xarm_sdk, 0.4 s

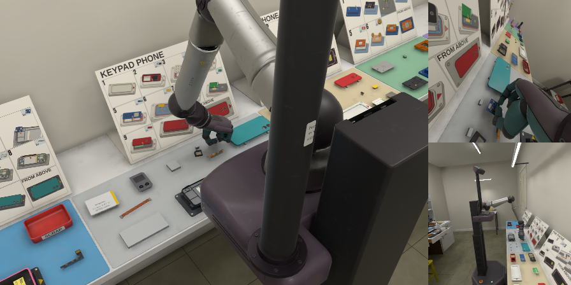R 526 -125 23, 0 -3 -100, -11 -99 3, 0, tips 18 35 107, 19 54 108, 7 45 63, -10 41 57, -22 42 52. Base. Camera -321 424 904, 64 -40 -66, -55 -84 -2
arm.set_servo_cartesian([525.8, -125.4, 23.2, 178.4, 0.1, -6.2])
arm.set_gripper_position(0)
arm.move_thumb(17.8, 34.9, 106.7)
arm.move_index(18.7, 54.1, 108.2)
arm.move_middle(6.6, 44.6, 63.0)
arm.move_ring(-9.8, 41.3, 56.9)
arm.move_little(-21.6, 41.6, 51.6)
base.move(0.0, 0.0, 0.0)

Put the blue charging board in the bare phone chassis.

arm.set_servo_cartesian([481.7, -65.2, 41.8, 178.3, -0.1, -30.6])
arm.move_thumb(18.6, 41.2, 103.3)
arm.move_index(19.8, 47.1, 104.2)
arm.move_middle(6.6, 44.6, 62.9)
arm.move_ring(-9.9, 42.1, 56.2)
arm.move_little(-21.6, 41.6, 50.5)
base.move(-0.1, 0.0, 0.0)
